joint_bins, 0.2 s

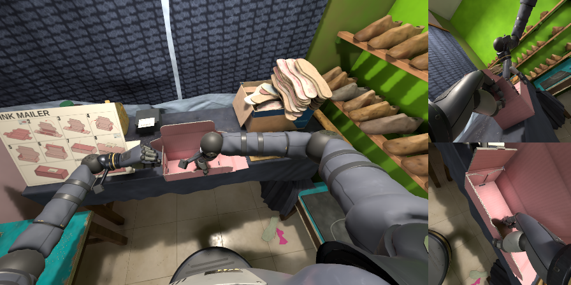R joints 63 27 -88 103 48 -75 53, 463 -36 782, -26 -16 -95, 86 41 -30, 52, tips 19 41 125, 21 105 124, 2 111 121, -12 107 122, -28 104 102. L joints 25 36 -29 74 129 -74 -97, 503 141 836, 7 -74 -66, 1 67 -75, 0, tips 16 -37 122, 17 -53 122, 6 -43 71, -10 -40 63, -21 -39 57. Torso joints 668. Base. Head -10 50. Camera 123 -13 1375, 64 -11 -76, -17 -98 0

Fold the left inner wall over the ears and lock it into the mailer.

128 128 128 128 128 128 128 97 128 128 128 128 128 128 128 128 128 128 128 128 128 128 128 127 121 130 120 132 125 121 36 128 128 128 128 127 128 128 128 130 128 128 129 128 128 129 128 128 128 128 128 128
